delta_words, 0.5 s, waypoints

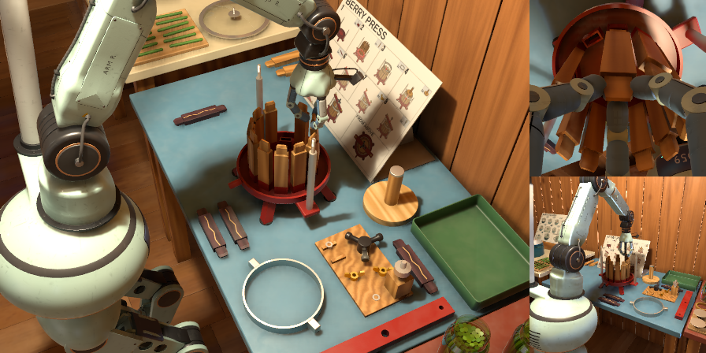R 93 911 1019, 1 100 0, -58 1 -81, 16, tips 0 -19 146, 16 11 146, -9 5 142. Base. Camera 1136, -1 73 68, 100 1 0

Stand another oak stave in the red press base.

R right 4 down 8 away 1 ccw 1 close 15t500507497i493490495m500501499 B500500500
